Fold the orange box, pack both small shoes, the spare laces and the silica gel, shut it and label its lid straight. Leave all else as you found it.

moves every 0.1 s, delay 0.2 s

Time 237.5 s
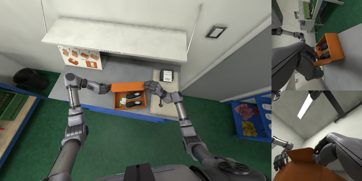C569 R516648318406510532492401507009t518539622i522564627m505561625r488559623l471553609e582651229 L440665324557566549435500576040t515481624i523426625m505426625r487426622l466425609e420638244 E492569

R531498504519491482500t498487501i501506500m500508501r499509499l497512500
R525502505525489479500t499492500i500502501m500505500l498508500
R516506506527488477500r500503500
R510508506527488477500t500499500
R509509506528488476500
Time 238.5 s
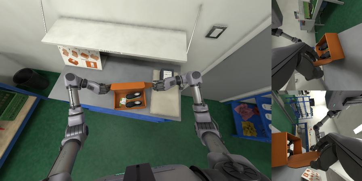C569 R536654323425559531442465426040t515519624i523574625m505574625r487575622l466575610e597639249 L440666324557566549435500576040t515481624i523426625m505426625r487426622l466425609e420638244 E492569

R485522515512495489500
R480520515506498494500
R483516511
R492508505500500499500
R498503501
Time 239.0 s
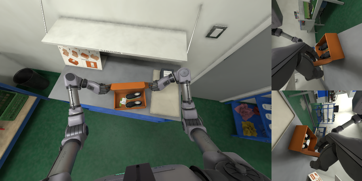C569 R532664330435565540448500415040t515519624i523574625m505574625r487575622l466575610e581643254 L440665324557566549435500576040t515481624i523426625m505426625r487426622l466425609e420638244 E492569

R500500500
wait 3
Rt500504500i500497500m500497500r500497500l500498500 Lt500497500i500503500m500504500r500504500l501504500
Rt500505500i500495500m500495500r500495500l501496500 Lt500495500i500505500m500505500r501506500l501506500
Rt500505500 Lm500505500
Rt500505500i500495500m500495500r500495500l501496500 Lt500496500i500505500m500505500r501506500l501505500
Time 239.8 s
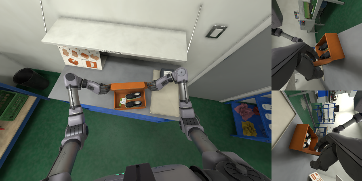C569 R530665330436565540448500415039t515520624i523574625m505574625r487574622l466575610e578644255 L440666324557566549435500576039t515480624i523426625m505427625r487426622l466425609e420638244 E492569

Rt500504500i500495500m500495500r500495500l501496500 Lt500496500i500505500m500505500r501506500l501505500
Rt500504500i500495500m500495500r500495500l501495500 Lt500496500i500505500m500505500r501506500l501505500
Rt500504500i500495500m500495500r500495500l501495500 Lt500496500i500505500m500505500r501506500l501504500
Rt500504500i500495500m500495500r500495500l501494500 Lt500496500i500505500m500505500r501506499l501504500
Rt500504500i500495500m500495500r500495500l501494500 Lt500495500i500505500m500505500r500501499l501504500
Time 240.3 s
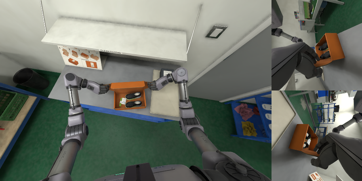C569 R530665330436565540448500415024t515527624i522566625m505565625r487566622l468568610e578644255 L440666324557566549435500576024t515473624i522434625m505435625r488436622l468434609e420638244 E492569

Rt500504500i500495500m500495500r500495500l501494500 Lt500501500i500505500m500505500l501504500
Rt500505500i499495500m500495500r500495500l501494500 Li500505500m500505500l501504500
Rt499500500i499495500m500495500r500500499l500499500 Lt500502500i500505500m500505500l501504500
Rt500499500i499494500m500495500r500501499 Li499505500m500505500l501504500
Ri499494500m500499500 Li499506500m500505500l501504500
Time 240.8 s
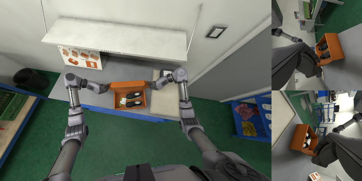C569 R530665330435565540448500415012t515532625i521558626m505558625r488561622l469560610e578644255 L440666324557566549435500576014t515472625i521442625m505443626r488438621l469440609e420638244 E492569

Rt501506499i500499499m500499499l500498499 Lt500495499i500501499m500501499l501506500
Rt501513497i500498498m500498499 Lt501489497i500503498m500502498l501506500
Rt501517495i500496497m500496498r500499500 Lt501484495i500504497m500503497r500501500l500501500
Rm500494497 Lt501485496m500504498l500503499
R500501498500501500500i500495498m500492496l500501500 L500500499t501489498i500503499m500505498l500504499
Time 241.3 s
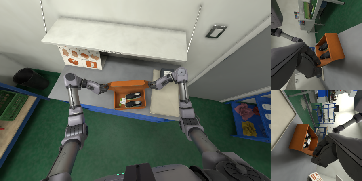C569 R530665330435565540448500415006t515533624i521552625m505557626r488562621l470559609e578644255 L440666324557566549435500576009t515470624i521448625m505446625r488438621l470446610e420638244 E492569

R500501494501503501500t501510497r500499500 L501500496501499499500t501491498m500507497r500501500l500503499
R499501488502506502500 L502501491502496498500i500504499m500508497l500503499
R498501483502508503500 L504502486502493497500t501490497l500503499
R494502480503513504500 L508502481503488496500r500501500l500503499
R488502478503520504500 L514502479503480496500l499503499
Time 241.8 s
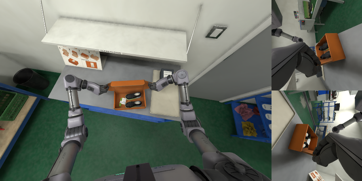C569 R530665328436564543444500417002t515537624i521551624m505556625r488560621l469559609e580645250 L440666322557564552433499575002t515466623i521451623m505446625r488440621l471446610e419639240 E492569

R480502475503526504500 L521503476504473497500t502488497l499502499
R473503475505531504500t502512496m500497499r500499500l500501500 L529503478505468497500m500503499r500501500l499501500
R472504479505531504500 L530504481505468496500i500502500l500499500
R476505483504527502500i500496499m500499500 L528505485505473497500i500504499
R483508485504518501500r500499500 L521508487505481498500i499507498m500503499r500501500
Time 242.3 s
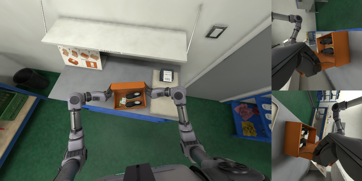C569 R523666317456557570416500446000t515537624i521550623m505552624r488560621l469559609e574653221 L449666312534557575409499542000t515465624i521451623m505450624r488441621l471449609e422650210 E492569

R488513485507510502500i499494498 L514513487507489499500i499508497l500499500
R494517484510505502500i499493497l500501500 L508517485510495499500t501489497
R498519486511504503500r500499500 L504520486512497498500r500501500l500499500
R499521487513503503500 L502521487513497498500l500499500
R500522489513503503500 L502522489513496499500
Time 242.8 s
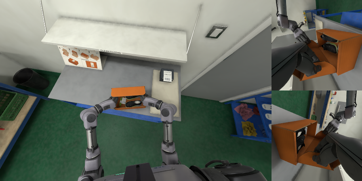C569 R516671309477546586404500474000t515538623i521552625m505552624r488559621l469560609e547650196 L457671305510546588401500512000t515465624i521450625m505451624r488442621l471447609e444653188 E492569

R500518492510503502500 L501519492510497499500
R500510496 L500511496505499500500i499508496r500501500l500499500
R499504499
L501502500
hold
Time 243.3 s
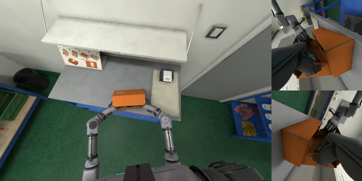C569 R516679304480528594402500479000t515538623i521551624m505552624r488558621l469561609e552648186 L458679300506527596400500506000t514464624i521451625m505451624r488443621l471446609e443651178 E492569

Lm500501500r500501500l500499500
hold
Rt502517494i499489495m500498499r500498499 Lt501494498i500504498
Rt503521492i499487494m500497499 Lt500501500i500501500m500500499r500499500l500501500
Ri499486494 Li500499500l500501500
Ri499486493m500496499 Lm500499500r500498500l500499500
Ri499485493 Lt501500500i500498500m500498500r500498500
Rm500496498 Lr500498500l499498500
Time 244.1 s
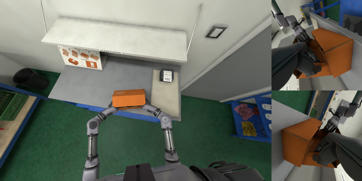C569 R516680304480528594402500479000t515539623i521552625m505552624r488556620l469561609e552648186 L458680300506528596400500507002t514467624i521450625m505451624r488444621l470445609e443651178 E492569

Lt501504499i501495500m500494500r500495500l499495500
Lt501508500i501488501m500487501r499492500l498492500
Lt501512500i501485501m500485501r499489500l498492501
Lt501514500i501485501m500485501r499489500l498490501
Lt500511500i501487500m500487500r499488500l498489501
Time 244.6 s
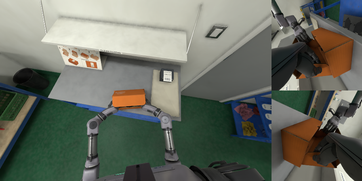C569 R516679304480528594402500479000t515539623i521551625m505551624r488556620l469561609e552648186 L458680300506528596400500507013t515472624i521444625m505444624r488438621l469440609e443651178 E492569

R499501500 Lt500510500i501488500m500488500r499488500l497488500
Lt500509500i501488500m500488500r499488500l497488500
Lt500506500r499493500l498491500
Lt500502500r500498500
Lt500499500
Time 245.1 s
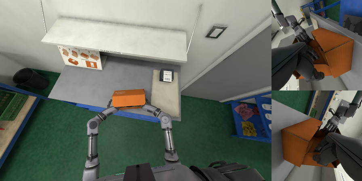C569 R516680304480528594402500479000t514539623i521551624m505551624r488556620l469561609e552648186 L458680300506528596400500507051t515488624i523422625m505422625r486419621l466423610e443651178 E492569

Lt500498500
hold
Rt504520492i499484492m500497499
L500500499
L500500493
L500500484
L496500473
L489498464
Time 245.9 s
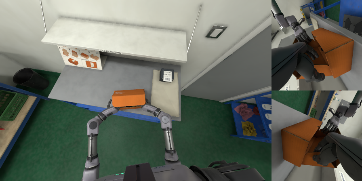C569 R516679304480528594402500479000t515539623i521551624m505552625r488556620l469561609e552648186 L458680299506528596400500507057t515489624i524418625m505418625r486417621l465418610e443650176 E492569

L476491470495499495500
L460479490486498486500
L456469508478497479500
L466462521472496475500
R500501500500500500500 L482459528468494472500
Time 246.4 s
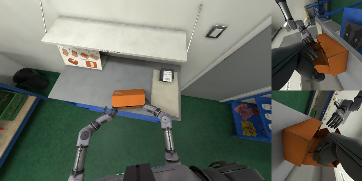C569 R516680304480528594402500479000t515539623i521551624m505552625r488556620l469561609e552648186 L448676286508536593401510505057t515489624i524418625m505418625r486417621l465418610e420640164 E492569

L496462528466492472500
L503464525464491472500
L512468521462490472500
L519473517461489473500
L528480513460487474500
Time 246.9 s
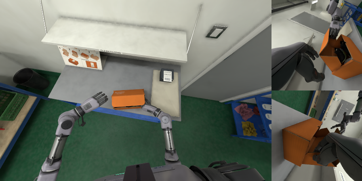C569 R516680304480527594402500479000t514539623i521551624m505552625r488556620l469561609e552648186 L440656297529575559419552473057t515489624i524418625m505418625r486417621l465418610e397635184 E492569

L535487509460486474500
L540494505460485475500
Rt504519492i499483491 L540501502462484478500
L536509499468486482500
L530517496474489486500
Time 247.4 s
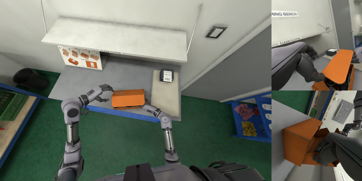C569 R516680304480527594402500479000t514539623i521551624m505552625r488556620l469561609e552648186 L457647302561579509459541419057t515489624i524418625m505418625r486417621l465418610e421650204 E492569

L518521496483493491500
L507520497493497496500
L500512499499499500500
hold
L500501500
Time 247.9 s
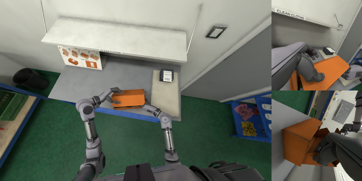C569 R516680304480527594402500479000t514539623i521551624m505552625r488556620l469561609e552648186 L471655300578562492481511403057t515489624i524418625m505418625r486417621l465418610e444654205 E492569

L500501500500500500500
R501500500 L501501500t498499500
R504500499500501500500 L504501500 B500501503
R508500497500502500500 L508501499501502500500 B502502508
R512500495499502500500 L512501499501503500500t497499500 B504502512
R513500494499503500500 L514500500500503500500 B504502515
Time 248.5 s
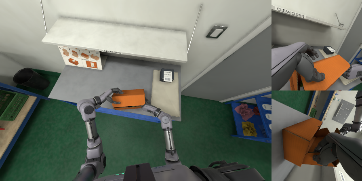C569 R517680304480527594402500480000t515539623i521551624m505552625r488556620l469561609e553648185 L471656300577563492481511402057t516489624i524418625m505418625r486417621l465418610e446654205 E492569

R514500494500503500500t505518493i499483491 L515500500500503500500 B504503516
R511500495500502500500 L512501499 B504503513
R507500497 L508501500500502500500 B503502509
R503500499499501500500
Lt497500500
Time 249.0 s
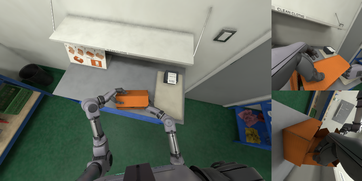C569 R524680301485527595401500484000t515538624i521551624m505552625r488556620l469561609e560646182 L478656300577563488476511404056t515488624i524418625m505418625r486417621l465418610e455654208 E492569

hold
hold
R500500500500500500500t503513495i499488494m500498499 L500500500500500500500
Rt501504499i500496499m500499500
Rt500499500i500501500m500501500
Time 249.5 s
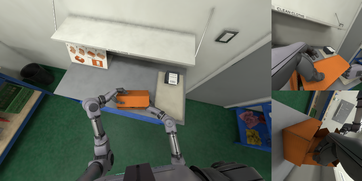C569 R524680301485527595401500485000t515538624i521551624m505552625r488556620l469561609e561646181 L479656300577563487475511404056t515488624i524418625m505418625r486417621l465418610e456654208 E492569

Rr500501500l500501500
Rt500499500m500501500r500502500l500502500
Rt500499500i500501500m500501500
Rt500497500i500503500m500504500r500504500l499504500
Rt500492500i501509500m500509500r499508501l499506500 Lt498501500
Rt500490500i501512500m500512500r499511501l498508501
Rt500488500i501514500m500513500r499512501l498512500
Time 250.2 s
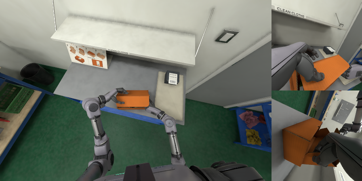C569 R524680301486527595401500485005t515535624i521555625m505556625r488559620l468564609e561646181 L479656300577562487475510404056t515488624i524418625m505418625r486417621l465418610e456654209 E492569

Rt500488501i501513501m500512501r499512501l497515500
Ri501509501m500509501l497514499
Rt500497500m500505500r500504500l497513498
Rr500500499
Rr500498500l499504499
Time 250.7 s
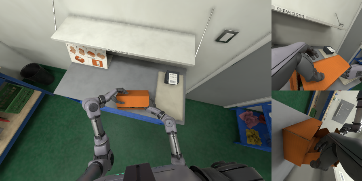C569 R524680301485527595401500485040t515519625i523573625m505573626r487576622l464584609e561646181 L479656300577563487475510404056t515488624i524418625m505418625r486417621l465418610e456654209 E492569

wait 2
R500500499l500499500
Rl500498500
Rl501496501 Lt499501500
R500500497l501496501
R501500488l501495501
R503499479l501494501
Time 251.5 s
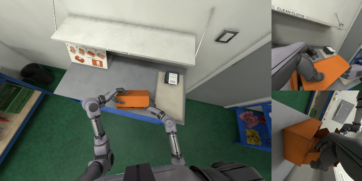C569 R524680301486527595401500485040t515520624i523574626m505574625r487574622l464586608e561646181 L479656300577563487475510404056t515489625i524418625m505418625r486417621l465418610e456654209 E492569

R510498471
R521496471499500500500
R538492484494499502500
R547488502489498504500l500499500
R535488523480497507500l500498500 Lt499501499
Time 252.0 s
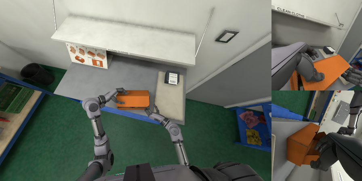C569 R531678288485529595401499485040t515520624i523574626m505574625r487574622l465580609e569640171 L479656300577563487475511404056t514489625i524418625m505418625r486417621l465418610e456654209 E492569

R517491537471496510500l501497500
R506494546467496511500
R507496553461495512500l501497500
R504500560460494511500 Lt500500501
R491507564468491508500
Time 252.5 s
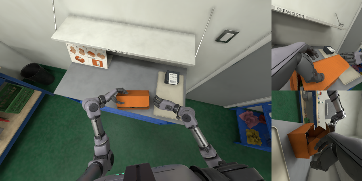C569 R544675304471566569404475484040t515520624i523574626m505574625r487574622l466577609e604638195 L479656300577563487475511404057t514489624i524418625m505418625r486417621l465418610e456654209 E492569

R475515560477488506500
R467518551485486504500 Lt500499500
R463519544489487503500 Lt500499500
R451518529492488501500
R440518513494490499500
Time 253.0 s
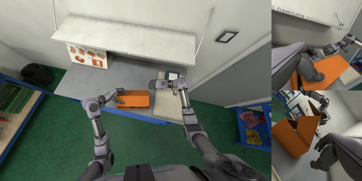C569 R533683333452585523412456481040t515520624i523574626m505574625r487574622l466575609e583646246 L479656300577563487475511404056t515489625i524418625m505418625r486417621l465418610e456654208 E492569

R438517502495492498500
R440515498496493499500
R447512497498494499500
R458510496499495499500
R469508496499496499500
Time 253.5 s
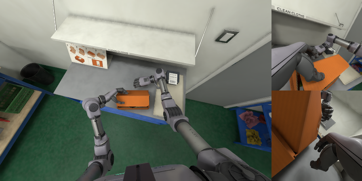C569 R501691337449586506417453471040t515520624i523574626m505574625r487574622l466575609e554638268 L479656300577563487475511404056t515488625i524418625m505418625r486417621l465418610e456654208 E492569

R479505497499497499500
R489502498
Lt499501499
hold
hold
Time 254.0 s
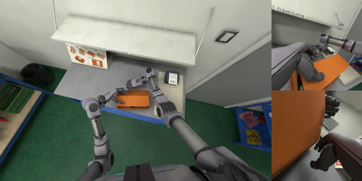C569 R488695335450587501418454467040t515520624i523574626m505574625r487574622l466575609e543632274 L479656300577563487475511404056t515488625i524418625m505418625r486417621l465418610e456654208 E492569

hold
hold
R500500501
Lt499500501
R500500501
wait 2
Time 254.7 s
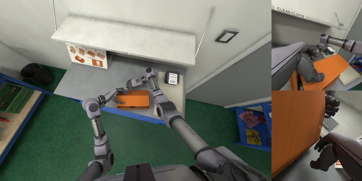C569 R488694336450587501418454467040t515520624i523574626m505574625r487574622l466575609e543632274 L479656300577563487475511404056t515489624i524418625m505418625r486417621l465418610e456654208 E492569

R500500499 L498504499506500500500
R500500498 L496509499512501500500
R500500497 L497513499513501500500
R499500498 L498514501512500500500
L500515503510499500500
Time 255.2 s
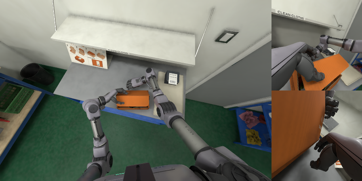C569 R488695335450587501418454467040t515520624i523574626m505574625r487574622l466575609e543632274 L478657300577564492474519405056t515489625i524418625m505418625r486417621l465418610e453654205 E492569

L500517503508500500500
L500517504
L500516505500500500500t498501499
L500515505t497501499
L501514503
